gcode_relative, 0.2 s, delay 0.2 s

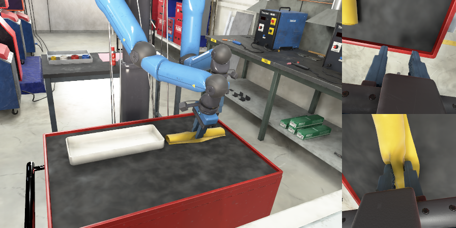R 514 49 986, -33 1 -94, 94 -2 -33, 20. L 403 190 1018, 8 0 -100, -100 2 -8, 38. Base. Camera 1248 -419 1485, -81 39 -45, 40 91 7

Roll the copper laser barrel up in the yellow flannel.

T1 G91 G1 X0.3 Y-0.2 Z2.1 A0.0 B0.0 C0.0 S34.6
